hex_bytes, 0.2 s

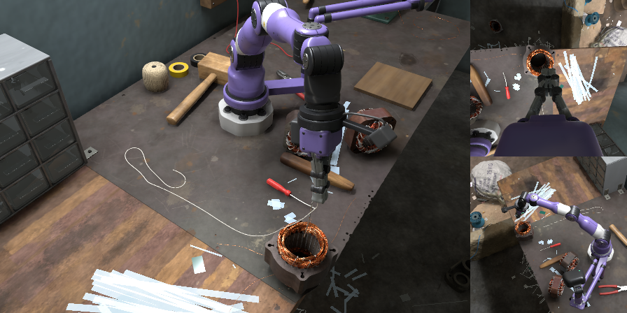R 132 483 419, 7 94 -33, -57 -24 -79, 0. Camera 709, 0 69 72, 100 0 0

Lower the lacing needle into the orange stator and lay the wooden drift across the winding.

800800800800800800FFF
